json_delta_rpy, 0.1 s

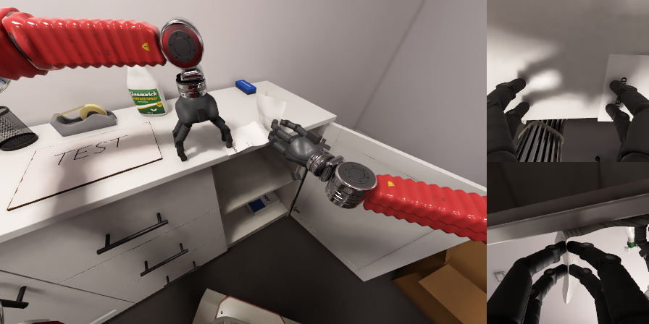R 609 41 860, 71 70 0, -69 70 17, 0, tips 18 -6 148, 18 6 147, -18 7 148, -18 -7 148. L 504 224 834, 0 -1 -100, 66 -75 1, 110, tips 18 63 147, 18 -63 146, -18 -63 147, -18 64 147. Head 16 44. Camera 190 22 1120, 69 20 -70, 28 -96 0

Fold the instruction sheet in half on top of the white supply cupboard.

{"right": {"position": {"x": 0.6, "y": -2.2, "z": 0.2}, "rotation": {"roll": 0.0, "pitch": 0.0, "yaw": -0.5}}}
